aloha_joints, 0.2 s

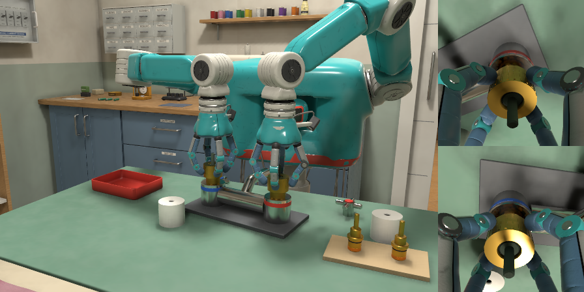R joints 96 39 -75 91 -81 90 -147, 476 -85 92, -1 0 -100, 79 62 -1, 39, tips 0 -28 123, 26 0 123, 0 25 123, -27 0 123. L joints 130 25 -129 77 -33 59 139, 515 67 94, 0 0 -100, -8 100 0, 40, tips 0 28 123, 27 0 123, 0 -25 123, -26 0 123. Torso joints 341. Base. Camera 1262 230 338, -91 -35 -23, -36 93 0
[2.268, 0.440, -2.260, 1.345, -0.574, 1.034, 2.432, 0.31, 0.000, 0.028, 0.123, 0.027, 0.000, 0.123, 0.000, -0.025, 0.123, -0.026, 0.000, 0.123, 1.682, 0.680, -1.304, 1.583, -1.420, 1.570, -2.560, 0.31, 0.000, -0.028, 0.123, 0.026, 0.000, 0.123, 0.000, 0.025, 0.123, -0.027, 0.000, 0.123, 0.341, 0.000, 0.000, 0.000]

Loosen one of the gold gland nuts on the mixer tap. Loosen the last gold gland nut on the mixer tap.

[2.228, 0.478, -2.185, 1.355, -0.668, 1.063, 2.119, 0.38, 0.000, 0.033, 0.122, 0.032, 0.000, 0.122, 0.000, -0.031, 0.122, -0.032, 0.000, 0.123, 1.693, 0.681, -1.320, 1.584, -1.413, 1.563, -2.197, 0.38, 0.000, -0.033, 0.123, 0.031, 0.000, 0.123, 0.000, 0.031, 0.123, -0.032, 0.000, 0.123, 0.341, 0.000, 0.000, 0.000]
